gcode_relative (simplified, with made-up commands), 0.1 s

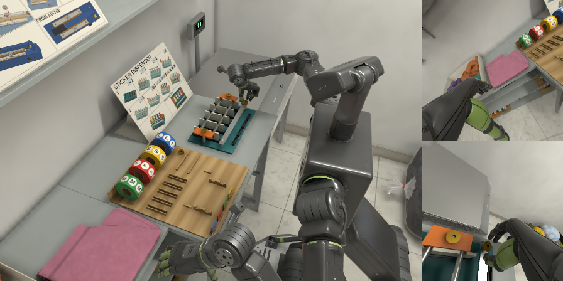R 391 -498 856, -1 0 -100, -42 -91 0, 31, tips 15 24 124, 24 70 126, 6 70 125, -10 40 66, -21 39 59. L 310 438 1020, -1 0 -100, -100 0 1, 96, tips 15 12 123, 21 -106 124, 4 -106 125, -13 -107 122, -28 -104 102. Base. Camera 147 783 1792, 23 -70 -68, -95 -31 0

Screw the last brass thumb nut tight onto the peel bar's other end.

T1 G91 G1 X6.8 Y14.1 Z9.5 A0.0 B0.0 C1.7 S31.2
T2 G91 G1 X-0.3 Y-0.2 Z0.2
